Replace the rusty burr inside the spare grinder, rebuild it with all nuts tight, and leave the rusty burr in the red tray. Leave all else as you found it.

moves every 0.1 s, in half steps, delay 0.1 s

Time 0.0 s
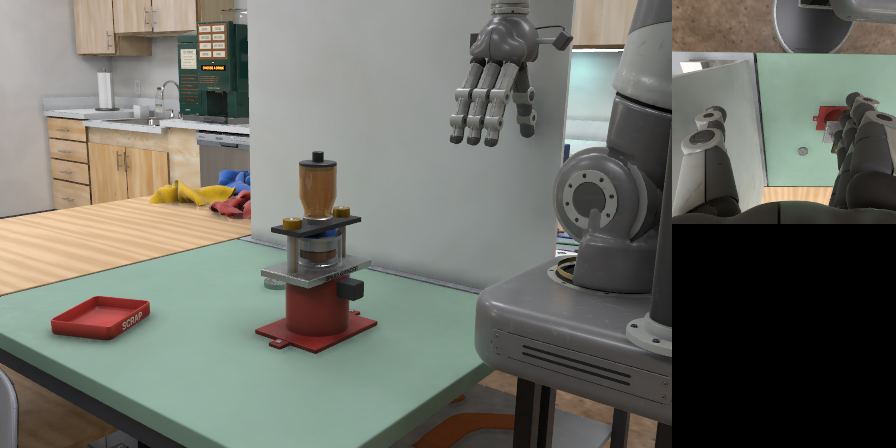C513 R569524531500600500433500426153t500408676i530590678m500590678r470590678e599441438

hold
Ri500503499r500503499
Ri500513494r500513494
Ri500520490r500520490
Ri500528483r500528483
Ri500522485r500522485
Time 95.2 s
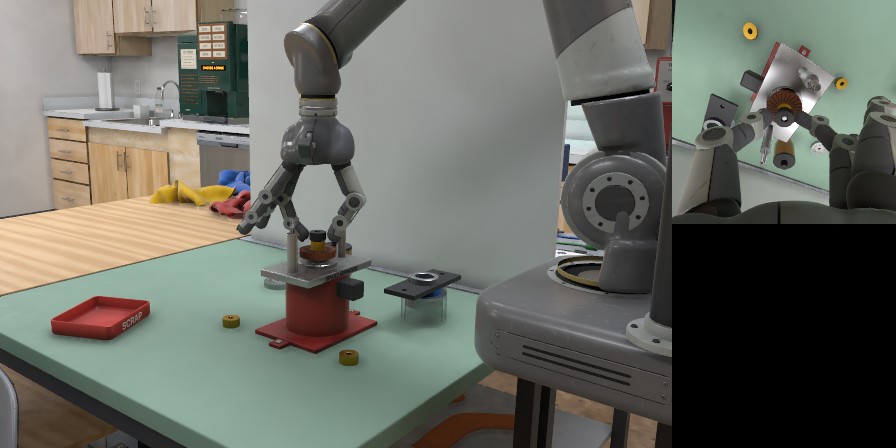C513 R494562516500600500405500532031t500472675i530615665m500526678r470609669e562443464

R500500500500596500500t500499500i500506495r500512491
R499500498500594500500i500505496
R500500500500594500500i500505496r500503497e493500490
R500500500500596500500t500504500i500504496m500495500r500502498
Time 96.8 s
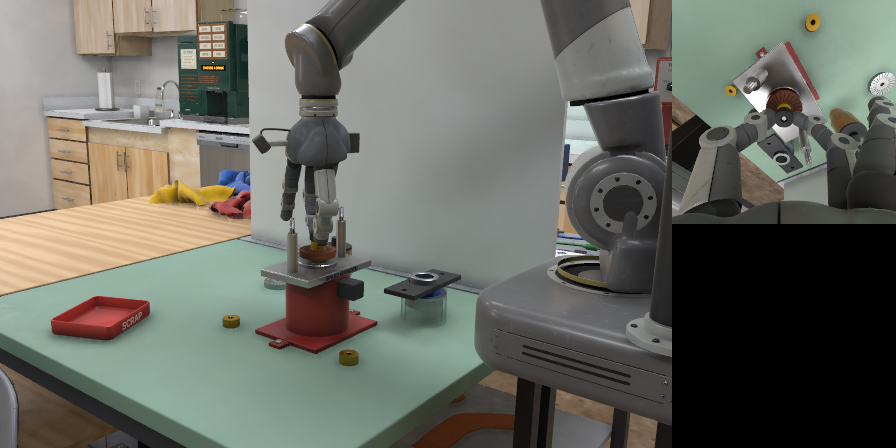C513 R494563516500600500467500594018t500478674i530612667m500519677r470610669e560443462

R500498500500402500500i500492505
R500498500500402500500t500522491i500492505m500465483r500497502
R500498500500404500500i500492504r500496502
R499498498500404500500
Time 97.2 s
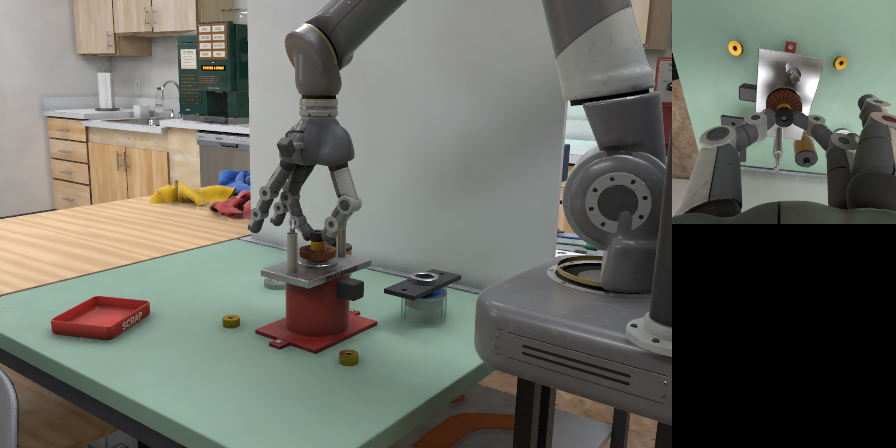C513 R494563516500600500412500547018t500478674i530602673m500519677r470605672e561443463

R500498500500402500500t500513495i500499500m500478491r500498501
R500498500500402500500t500502499i500504498m500496499r500503499
R499498498500408500500t500499500m500501500r500504498
R500500500499444498500t500498500m500502500
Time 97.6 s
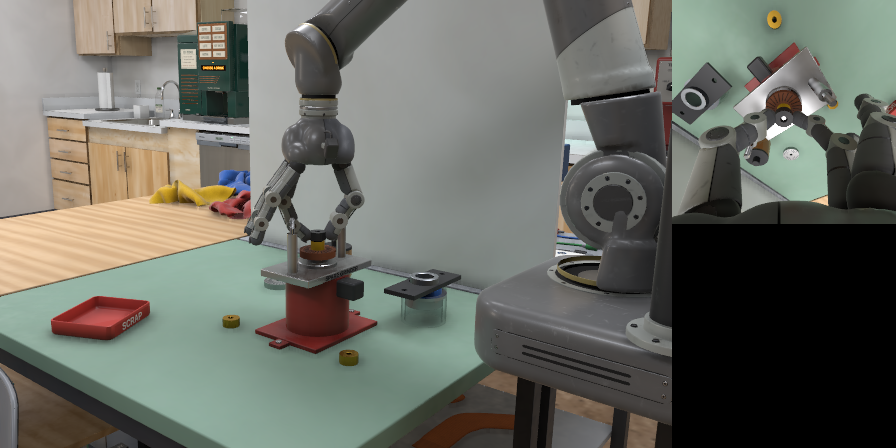C513 R494562516500600500403500475020t500477675i530600674m500520678r470605672e562443464

R500500500499490498500t500497500m500503500r500502499
R500500500500540500500r500504498
R502500499500578500500r500506496
R502500499500592500500i500506497m500502500r500505496
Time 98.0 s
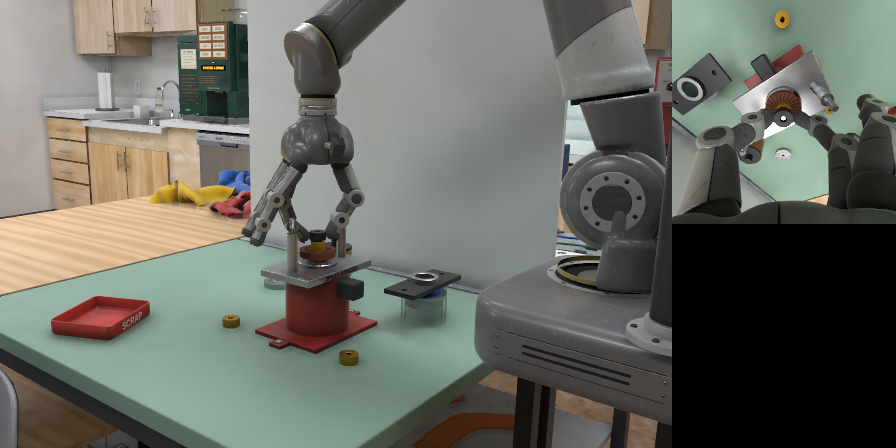C513 R494562516500600500402500480026t500474675i530602673m500523678r470605672e562443465

R500500500500596500500t500498500i500514491m500503500r500507495
R500500500500596500500i500516489r500511492
R500500500500596500500i500514490r500513490
R500500500500596500500t500498500i500510492m500501500r500512491
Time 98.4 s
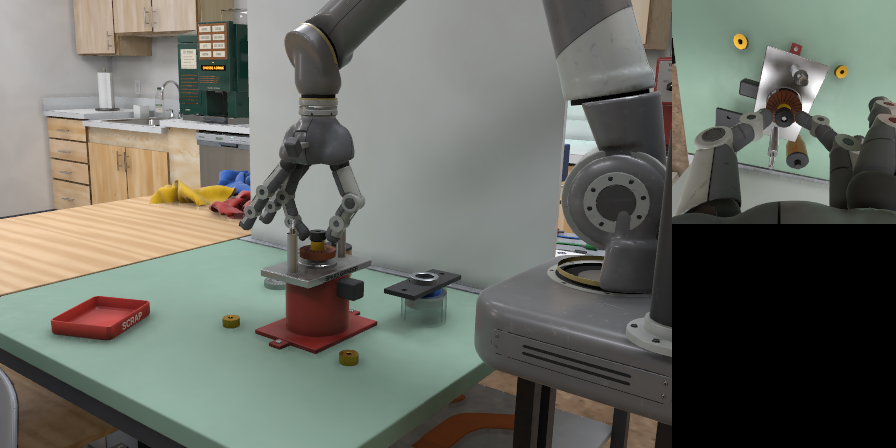C513 R494562516500600500414500551031t500472675i530616664m500526678r470614666e562443464

R500500500500596500500i500506495r500508493
R500500500500596500500i500503497r500505496
R500500500500594500500i500504496e492502489
R500500500500594500500t500503500i500504497m500496500
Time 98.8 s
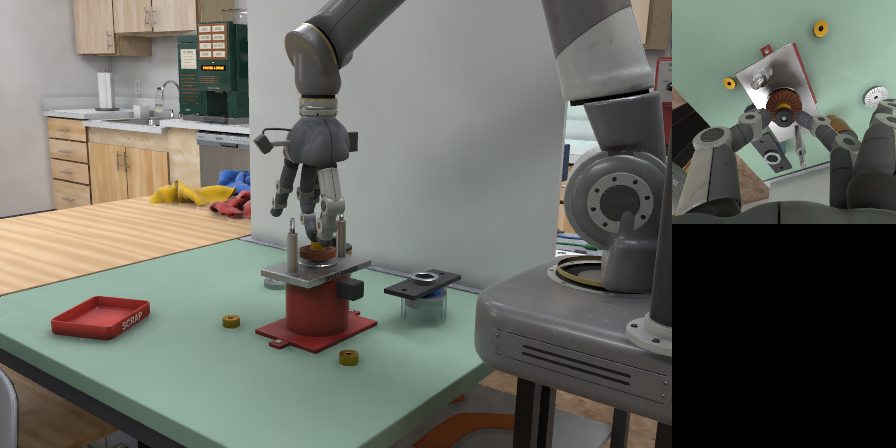C513 R494562516500600500471500596033t500471675i530621660m500526678r470624657e561443463

R499500498500596500500
R501498502500580500500t500503501m500496501
R501500502500542500500t500503501m500496501
R500500500t500504501m500496500
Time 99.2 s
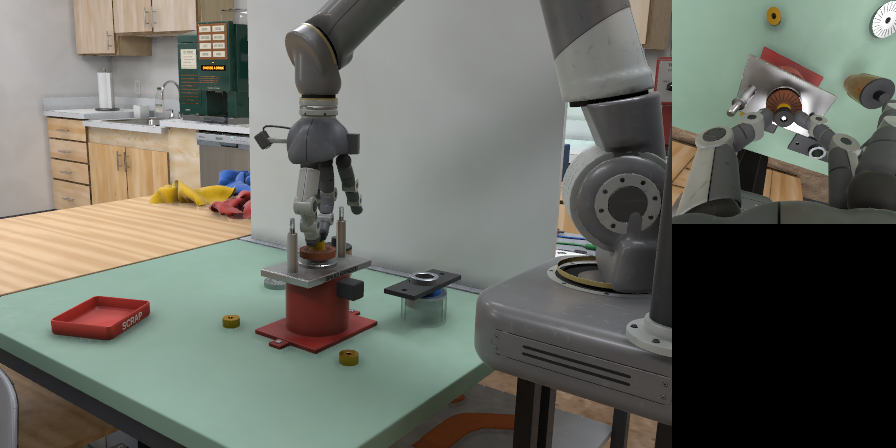C513 R494562516500600500534500594026t500473676i530624657m500523678r470625657e560443461

Rt500505500
Rt500506498i500498502m500489496r500499501
R500500500500484500500t500513494i500493506m500477490r500495504
R500500500500446500500t500516493m500472487r500491507
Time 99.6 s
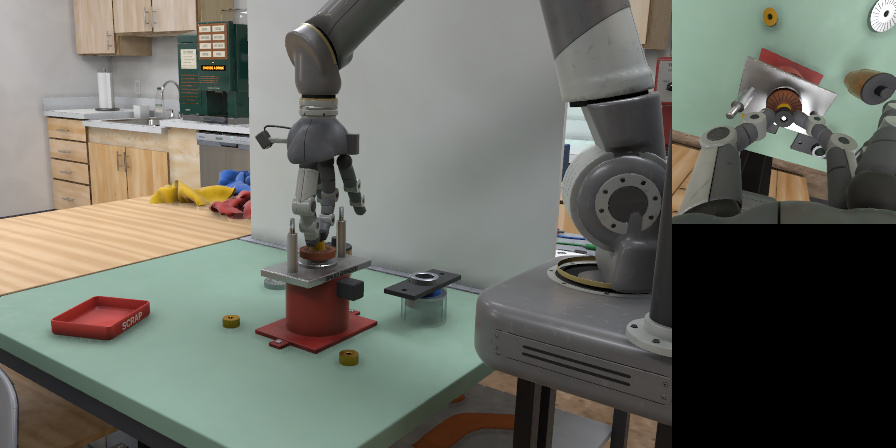C513 R494562516500600500534500594021t500476676i530624658m500521678r470624658e560443461

R499498498500414500500t500514494i500492506m500476489r500492507
R499498498500404500500t500515494i500492506m500474489r500492506
R500498500500402500500t500516494i500492506m500472488r500492506
R500498500500402500500i500492505r500492505
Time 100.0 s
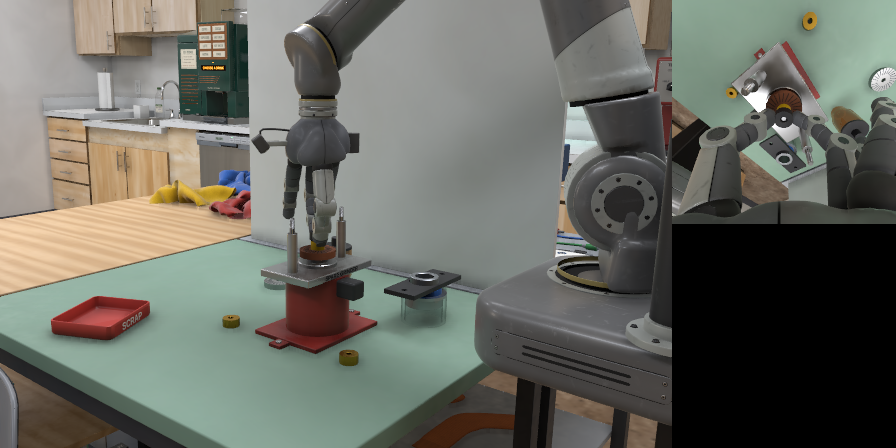C513 R494563516500600500471500596019t500478675i530614665m500520678r470614666e560443462

R500498500500404500500i500492505r500492505
R500498500500402500500i500492505m500473488r500492505
R502498499500402500500i500492505r500492505
R502498499500404500500t500515494i500492504m500474489
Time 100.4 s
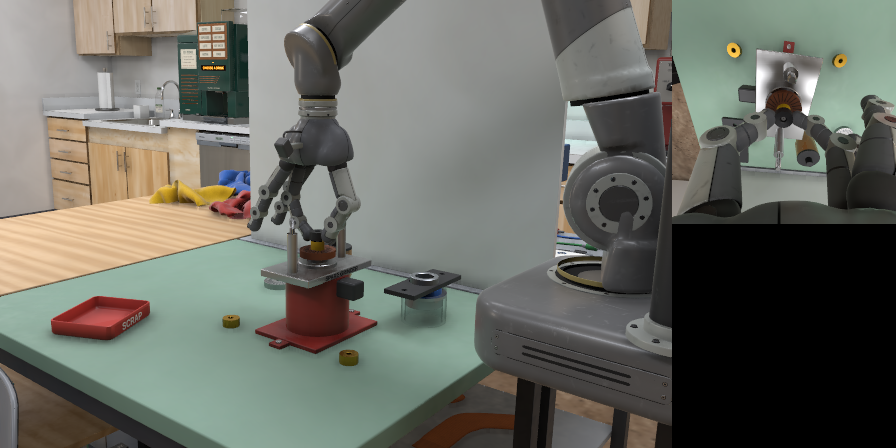C513 R494563516500600500413500550019t500477675i530605672m500519678r470605672e561443463

R500498500499402498500
R500498500499402498500t500509497i500499500m500484494r500499500
R500498500500404500500t500502499i500504498m500497499r500502499
R502498499500414500500t500499500m500501500
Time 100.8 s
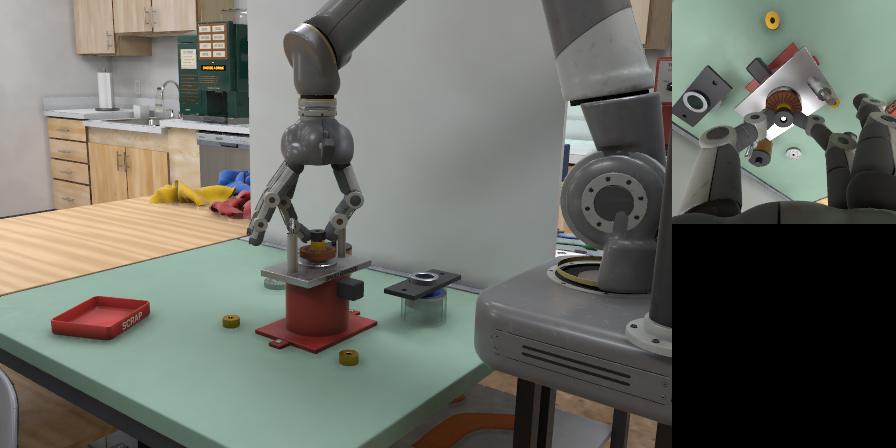C513 R494562516500600500403500477019t500477675i530599674m500519678r470600674e562443464

R502498499500452500500t500498500m500502500
R500498500500498500500t500497500m500503500
R500500500500548500500t500496500m500503500
R500500500500582500500
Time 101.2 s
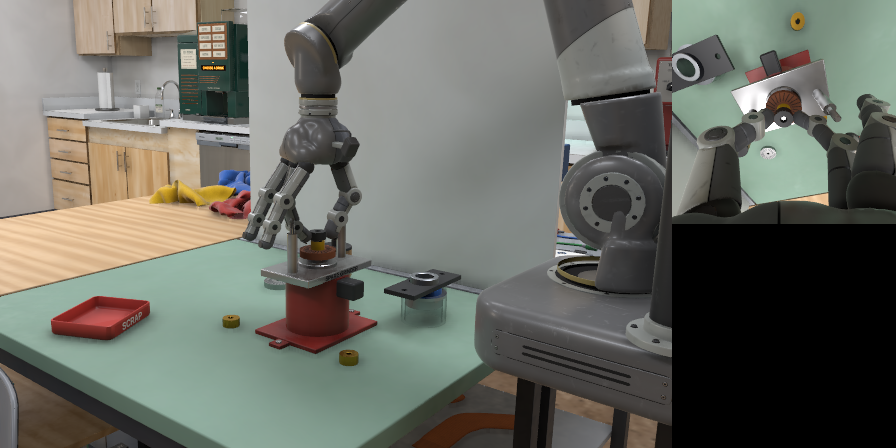C513 R494562516500600500410500456026t500474676i530602673m500523678r470603673e563443465

R500500500500596500500t500498500i500511494m500503500r500510493
R500500500500598500500i500516490r500516489
R500500500500596500500t500499500i500515490m500502500r500517488
R500500500500596500500i500511491r500513490
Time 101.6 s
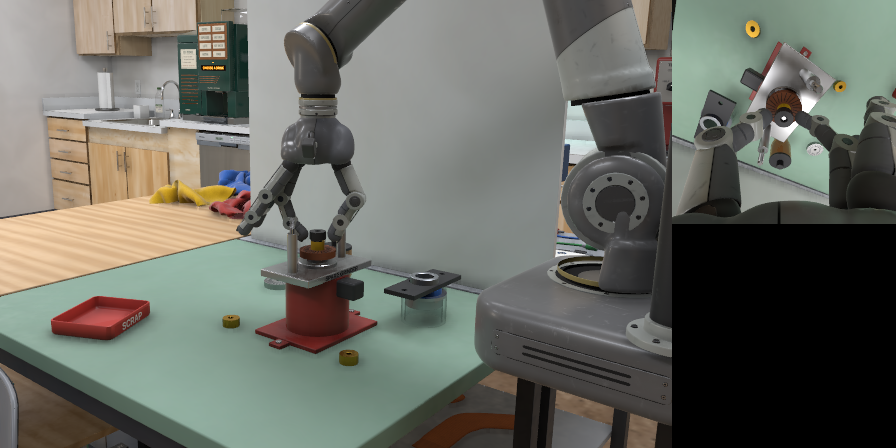C513 R494562516500600500404500527031t500472676i530614666m500526678r470613666e562443464

R500500500500596500500i500505495
R500500500500596500500i500505496r500504496
R500500500500596500500i500505496r500503498
R500500500500596500500i500503497
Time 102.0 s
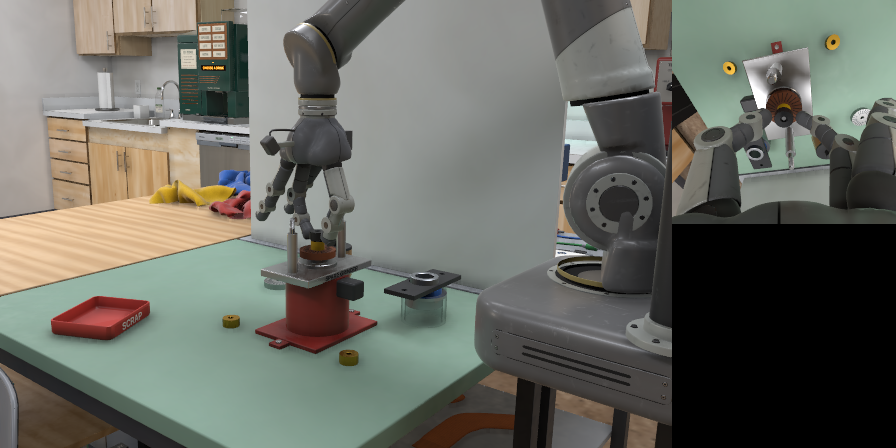C513 R494562516500600500447500585032t500471676i530619662m500527678r470623658e561443463

R500500500500596500500t500504500i500505496m500494500
R500500500500596500500e494500489
R500498500500590500500t500504500
R499498498500558500500t500504500m500496499
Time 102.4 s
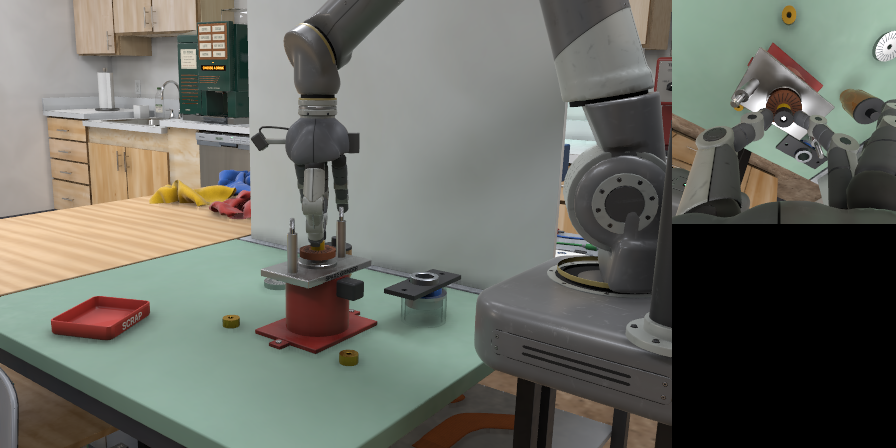C513 R494562516500600500518500598026t500474676i530624658m500522679r470624657e560443462

R502500499500520500500t500504500m500499499
Rt500504499i500499501m500490497r500499501
R500500500t500511496i500495504m500478492r500494505
Rt500518492i500493506m500467485r500493506
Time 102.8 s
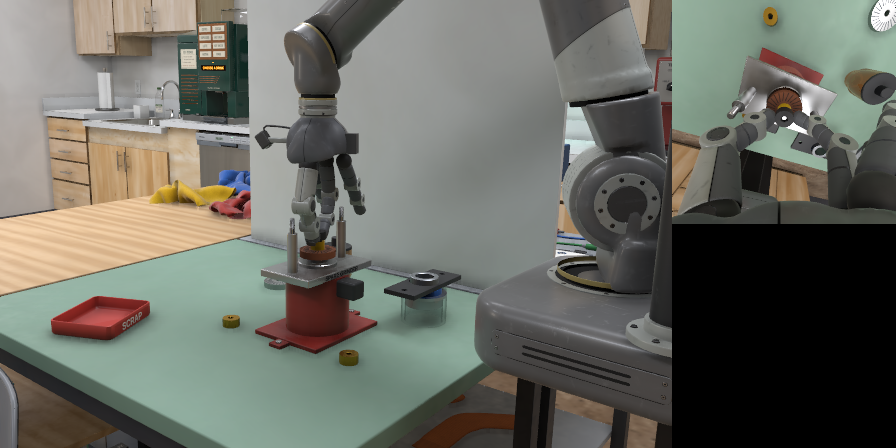C513 R494562516500600500535500594021t500477675i530624658m500521678r470624658e560443461

Rt500518492i500493506r500492506
R499498498500482500500t500518493i500492506m500471487r500492506
R499498498501442502500t500516494i500492506m500473488r500492506
R499498498501412502500i500492506r500492505
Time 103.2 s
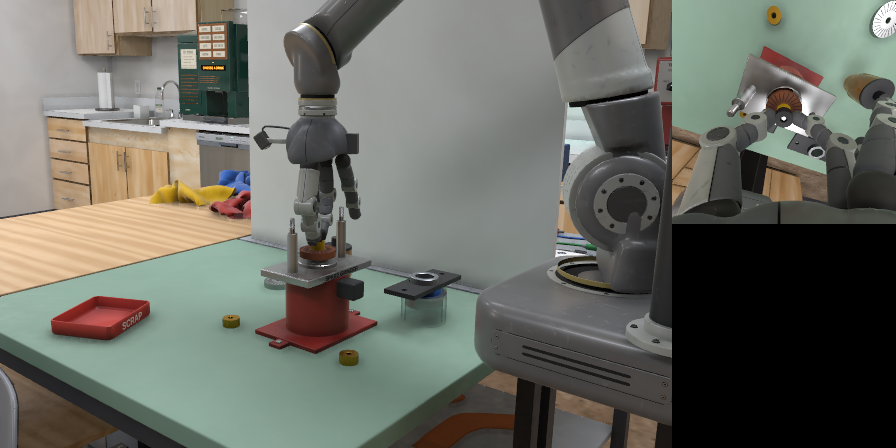C513 R494562516500600500524500597018t500478675i530615665m500519678r470614665e559443461

R499498498500402500500t500515494i500492505m500474489r500492505
R500498500499402498500i500492505r500492505
R500498500500404500500i500495503m500475489r500492505
R500498500498404501500i500495503r500492505
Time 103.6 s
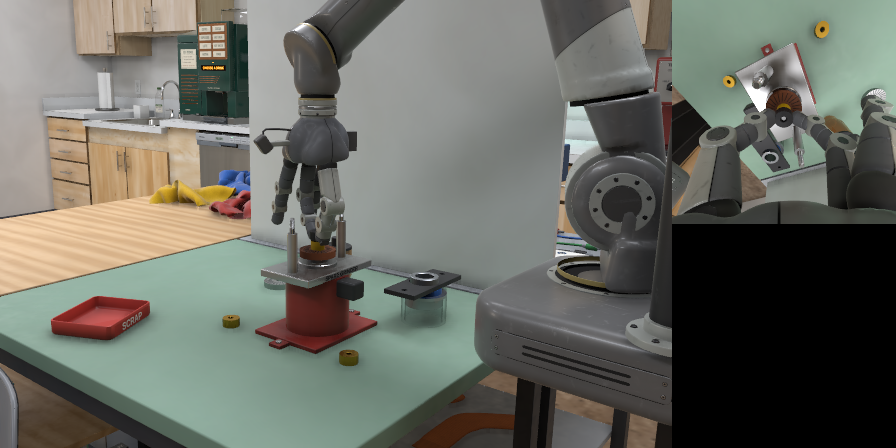C513 R494562516500600500452500588018t500478675i530605671m500519678r470605671e561443463

R502498499498402501500
R500498500500402500500
R500498500500402500500
R500498500500402500500
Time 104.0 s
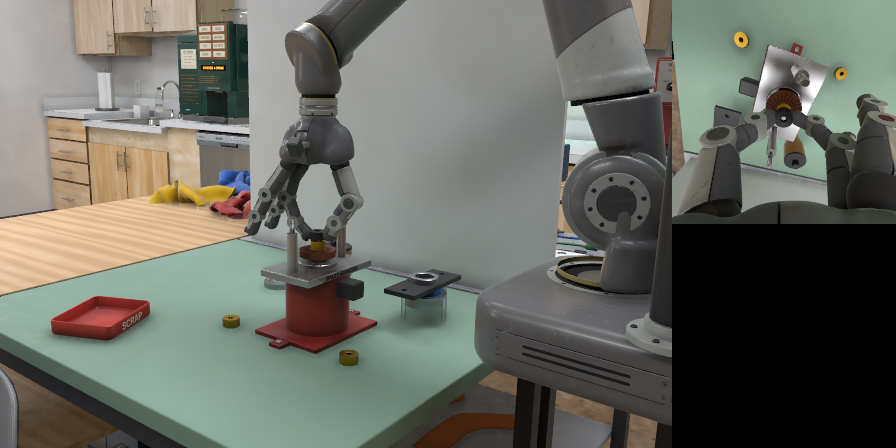C513 R494562516500600500405500531018t500478675i530602674m500519678r470598675e562443464

R500498500500402500500t500508497m500486495
R500498500500404500500t500501500m500499500
R500498500500418500500t500499500m500501500
R500500500500456500500t500498500m500502500
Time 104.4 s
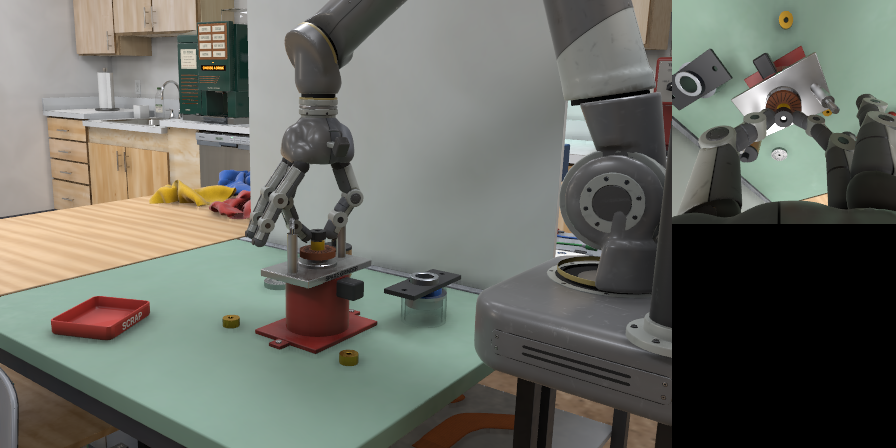C513 R494562516500600500409500459021t500476675i530602674m500520678r470598675e562443465

R500500500502504499500t500497500m500503500
R500500500502552499500t500496500m500503500
R502500499500584500500m500503500
R502500499498596501500i500510494m500504500r500511493
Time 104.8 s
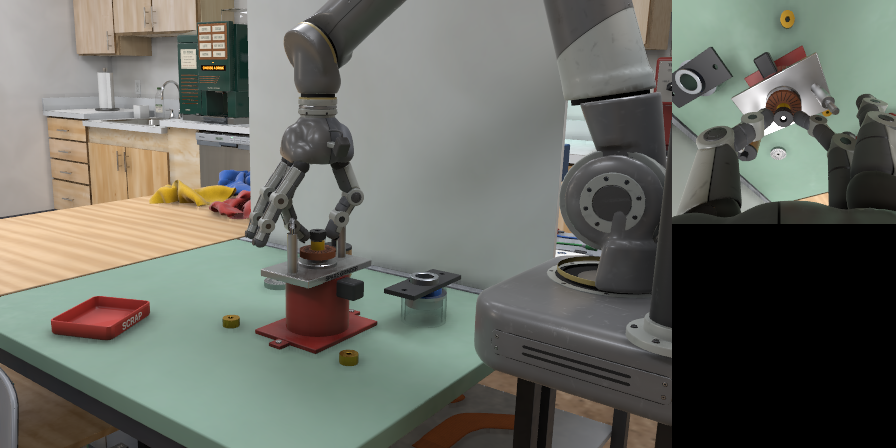C513 R494562516500600500404500474027t500473675i530602674m500524678r470598675e562443465

R500500500500596500500i500514491r500518488
R500500500499596498500t500499500i500513491r500520487
R500500500500596500500i500510492r500515489
R500500500500596500500i500510492r500510492
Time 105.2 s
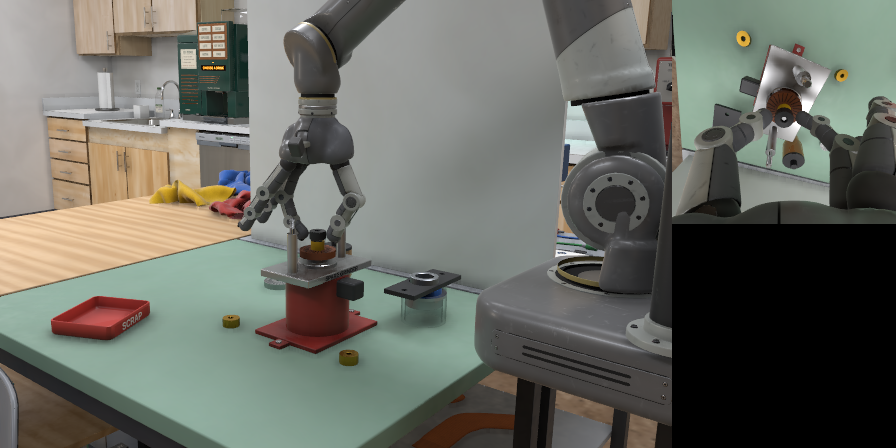C513 R494562516500600500411501546032t500472675i530614666m500527678r470617663e562443464

R499500498500596500500i500509493
R500500500500596500500i500506495r500503497e493500490
R500500500500596500500r500503497
R500500500500596500500t500504501m500494500r500505495
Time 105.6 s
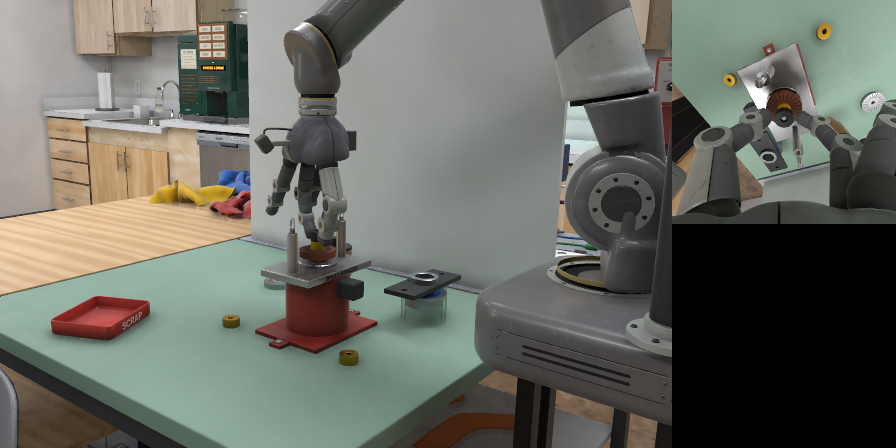C513 R494562516500600500466500594033t500471676i530624658m500527678r470619662e561443463

R501500502500596500500
R500498500500590500500t500504500m500494500
R500498500500554500500m500499500
R499500498500518500500t500507497i500500499m500489496r500504496
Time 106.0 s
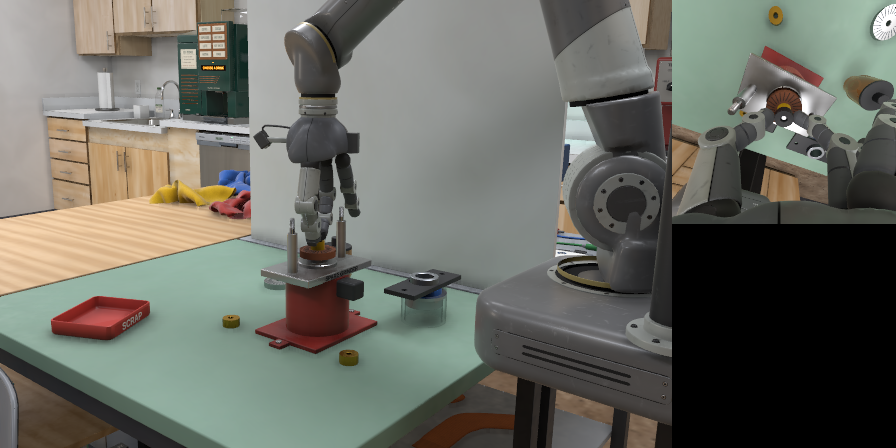C513 R494562516500600499532501595024t500475676i530623658m500522679r470619662e560443462

Rt500514495i500497503m500478491r500501499
Rt500520492i500493506m500468485r500497502
R500498500500492500500t500520492i500492506m500468484r500495504
R500498500500456500500i500491506m500468485r500495504
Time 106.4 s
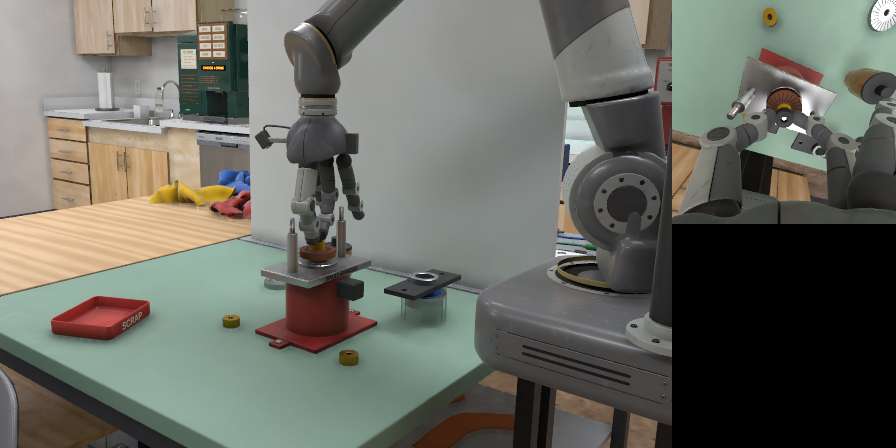C513 R494562516500600499535500594018t500479675i530618663m500520678r470614666e560443461

R502498499500420500500t500517493i500493505m500471486r500497502
R502498499501406502500i500492505m500472487r500498501
R500498500500402500500t500516494i500492505m500473488r500498501
R500498500500402500500i500493504r500496502
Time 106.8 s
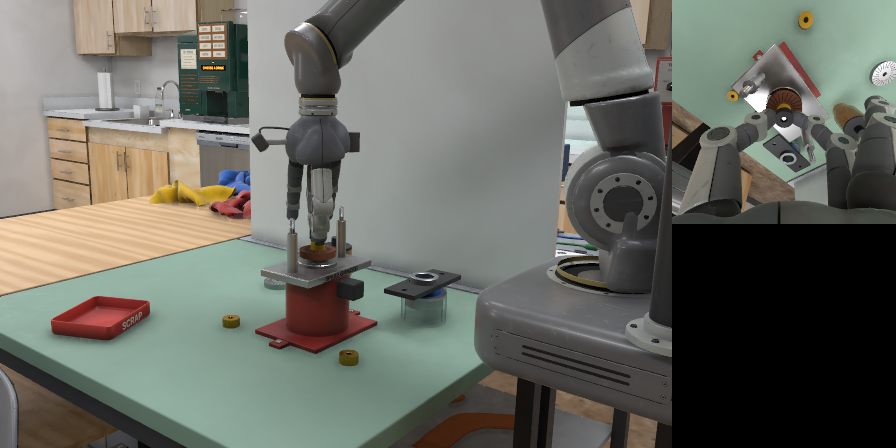C513 R494562516500600500477500597018t500479675i530608670m500520677r470609669e561443462

R500498500500402500500i500494503r500495503
R502498499500402500500i500495503m500474489r500494503
R500498500500402500500i500495503r500494503
R500498500500404500500
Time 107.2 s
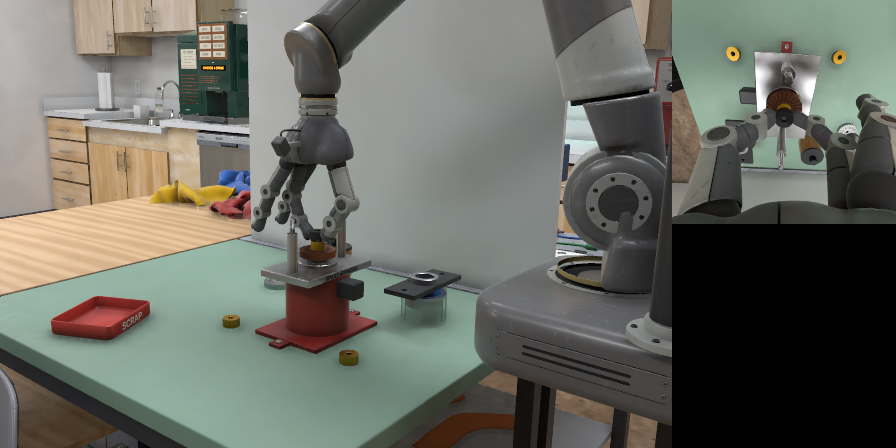C513 R494562516500600500416500555018t500478675i530601674m500520678r470603673e561443463

R500498500500404500500t500515494i500498501m500475489r500495502
R500498500500402500500t500511496m500481492
R500498500500402500500t500504499i500501500m500493498r500501500
R500498500500406500500t500499500m500501500r500503499
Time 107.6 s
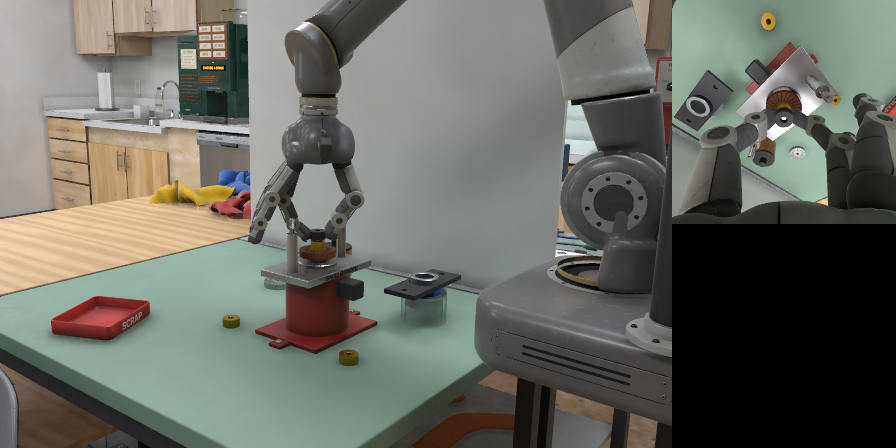C513 R494562516500600500401500483019t500478675i530598675m500520678r470598675e562443464

R500500500499440498500t500498500m500502500
R500500500499484498500t500497500m500503500
R500500500500534500500t500496500m500503500
R500500500500574500500m500503500
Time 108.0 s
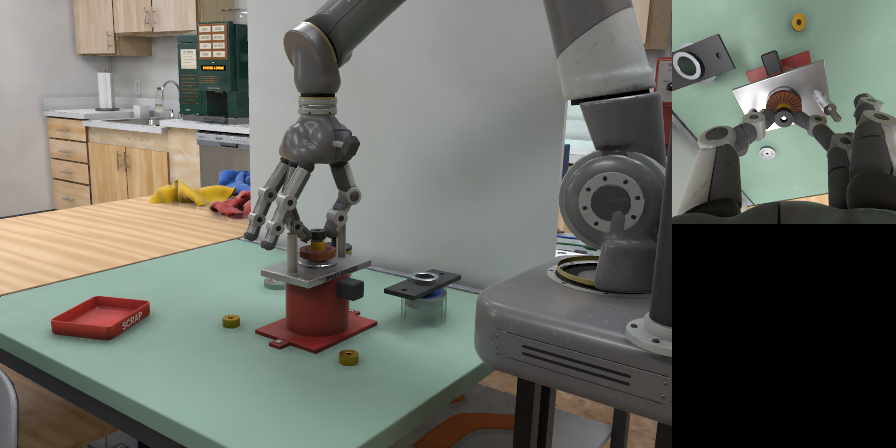C513 R494562516500600500412500453024t500475675i530599675m500523678r470601674e562443465

R500498500500592500500i500507495m500503500r500507496
R500498500500596500500t500498500i500514491r500515491
R502498499500596500500i500514491m500502500r500516490
R501500502500598500500i500514490r500513491
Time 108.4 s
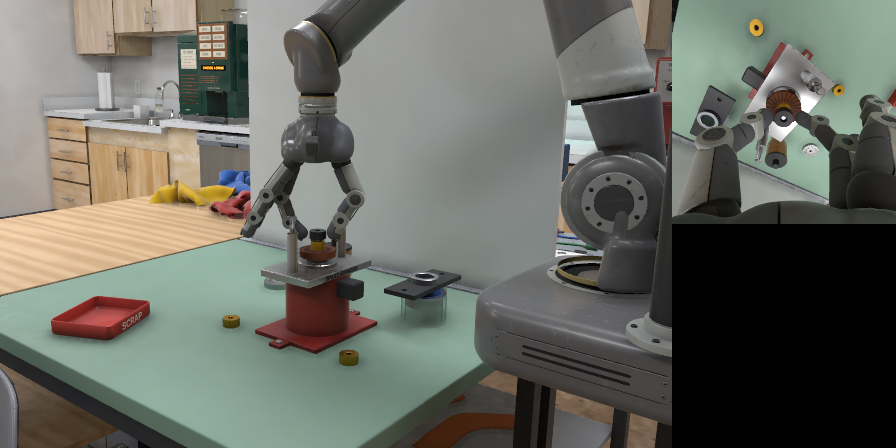C513 R494562516500600500402500521030t500472675i530608670m500526678r470611668e562443464

R500500500500598500500t500499500i500511491r500510492
R500500500500596500500i500510492r500505496
R499498498500596500500i500507494r500505495
R500498500500596500500e494500489
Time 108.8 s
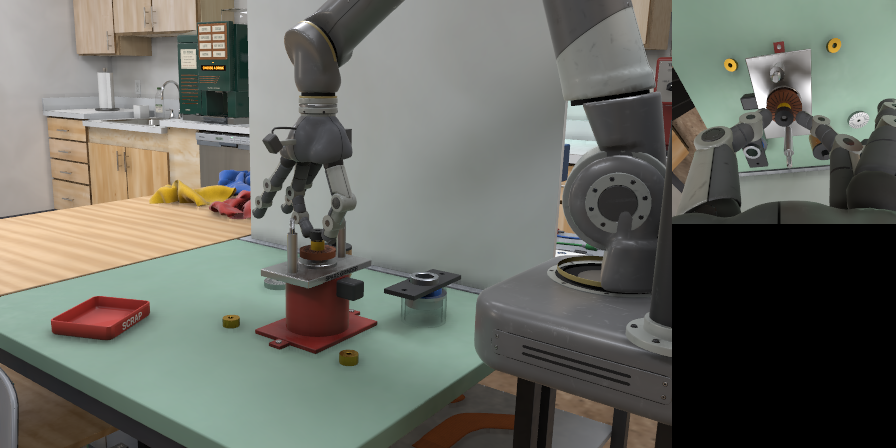C513 R494562516500600500443500582032t500471676i530622659m500527678r470622660e562443463

R500498500500596500500t500502500i500501499m500497500r500503497
R499500498500594500500t500504500m500495500
R500500500500594500500m500495500
R500500500500570500500t500504500m500495500
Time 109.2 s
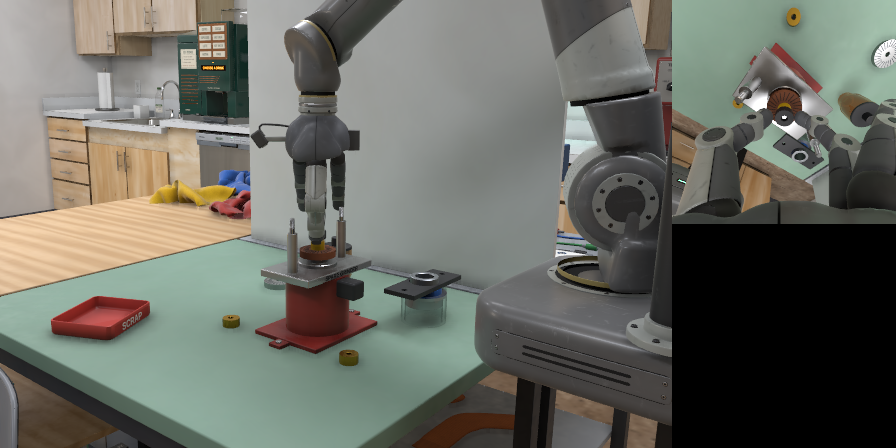C513 R494561516500600500513500599027t500473675i530622659m500524678r470625657e560443462

R500498500500530500500t500504501m500496500
R502498499500506500500t500499500m500498499
R502500499t500506498i500500499m500488496r500497503
Rt500512495i500496503m500478491r500493506
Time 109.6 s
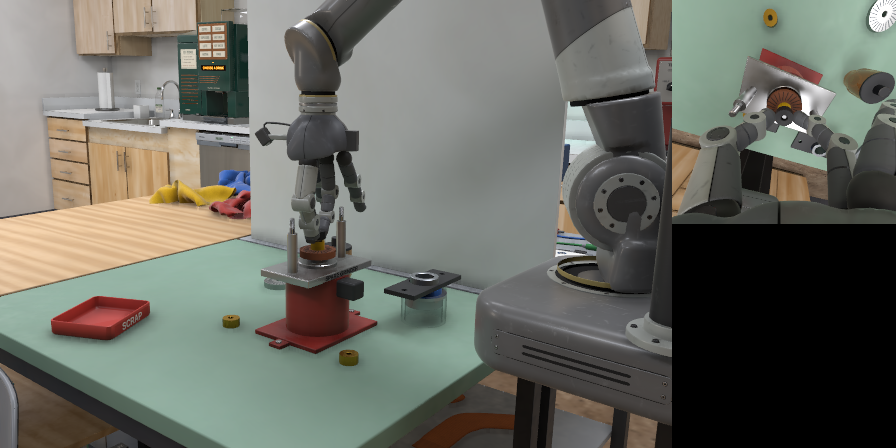C513 R494561516500600500535500594023t500476676i530623659m500522678r470625657e560443461

R500500500t500517493i500493506m500472487r500493506
R500498500500490500500i500493505m500472487r500492506
R499498498500454500500t500517493i500495504m500472487r500492506
R499496498500418500500i500495503r500492506
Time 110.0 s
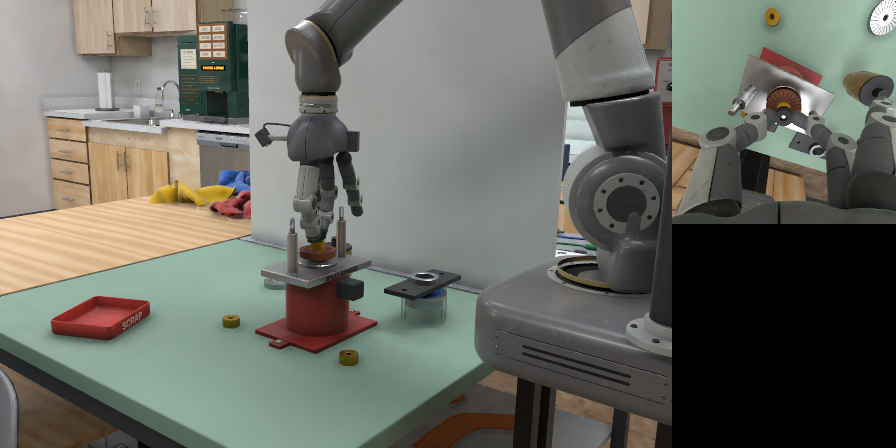C513 R494561516500600500528500596018t500478675i530613667m500519677r470616664e560443461

R499496498500404500500i500493504r500492505
R500496500500402500500i500495503r500492505
R500496500500402500500i500493504r500492505
R500496500500404500500i500493504r500492505
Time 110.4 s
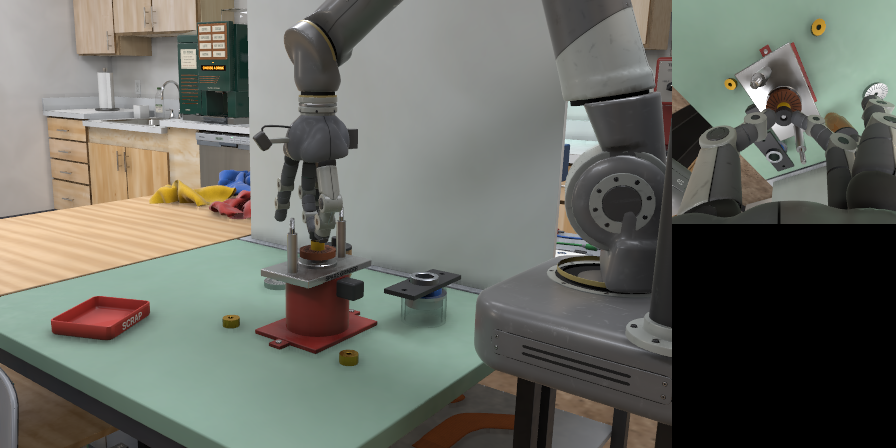C513 R494561516500600500457500590018t500478675i530607671m500519677r470607670e561443462

R502496499500404500500r500492504
R502498499498402501500
R500500500500402500500i500497501
R500500500500404500500i500497501r500496502
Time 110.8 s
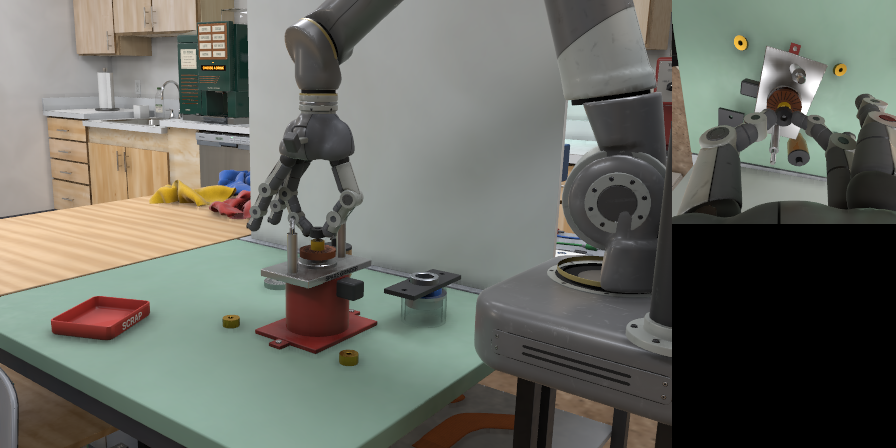C513 R494561516500600500407500536018t500478675i530600674m500519677r470598675e562443463

R500500500500404500500
R500498500500402500500i500496501r500497501
R500496500500406500500
R500484500500440500500
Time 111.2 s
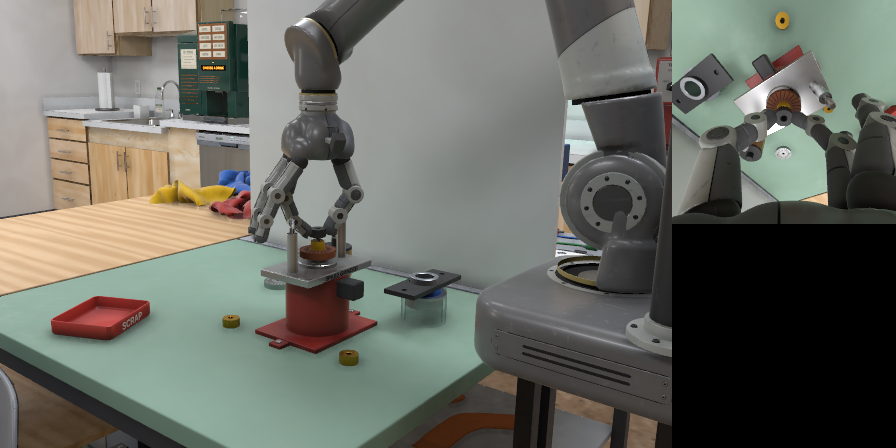C513 R494560516500600500407500463018t500478675i530596676m500519677r470594676e563443464

R500472500
R500476500500498500500
hold
hold
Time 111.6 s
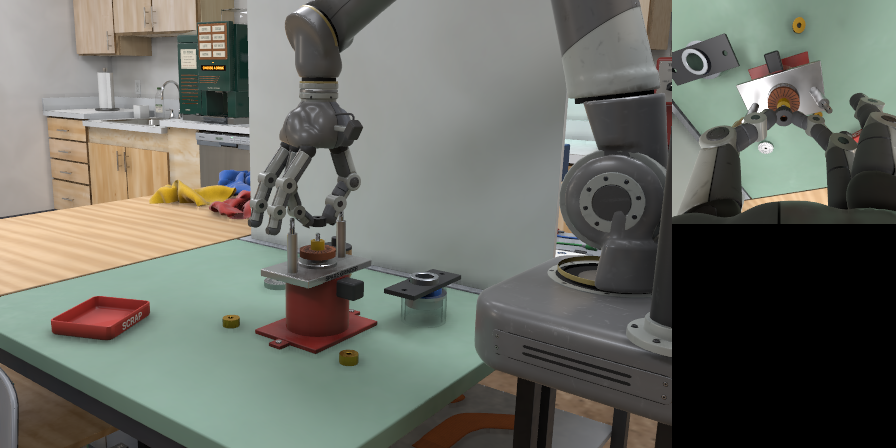C513 R494556516500600500415500447018t500478675i530594676m500519677r470594676e565442463

hold
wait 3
R500502500
hold
hold
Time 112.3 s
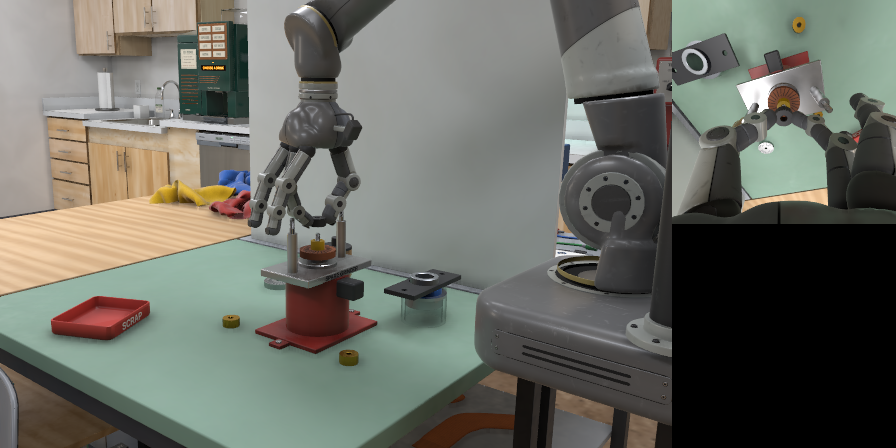C513 R494556516500600500415500448018t500478675i530594676m500519677r470594676e565442463

hold
R497470495500512500500
R489442488500524500500
R472434465500534500500
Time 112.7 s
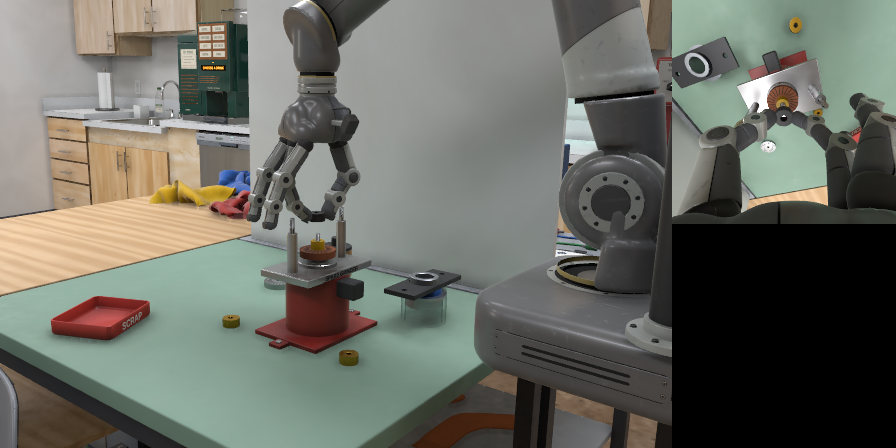C513 R493552515500600500412500453018t500478675i530594676m500519677r470594676e566442463

R452444444500542500500
R438482426499546498500
R433526420499548498500
R438564426500548500500
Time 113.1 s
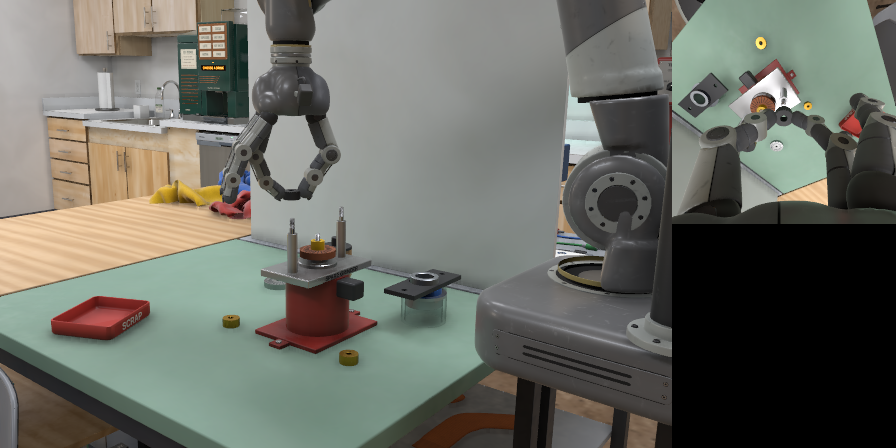C513 R482544502500600500401500484018t500478675i530594676m500519677r470594676e566442460

R449588439500548500500
R460604451498548501500e436518498
R469614462499548503500
R479618473501548502500
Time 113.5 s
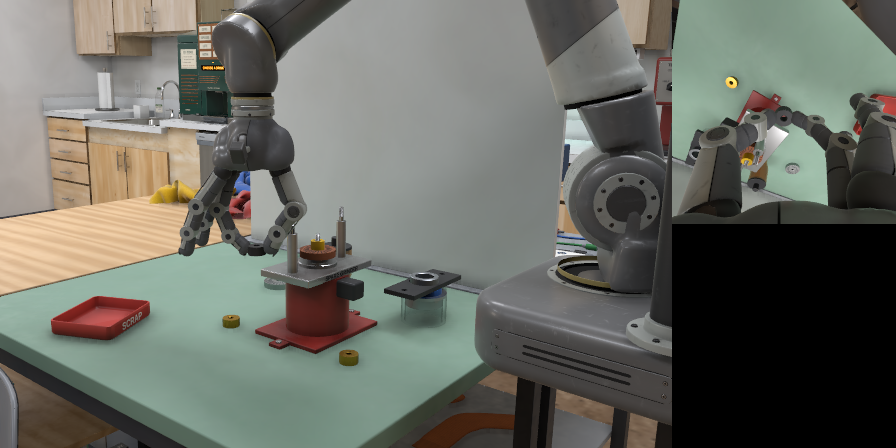C513 R471564489501600500402501521018t500478675i530594676m500519677r470594676e553445460

R487618484501548502500
R493614490499544503500
R497602495499540503500
R500578500501526502500
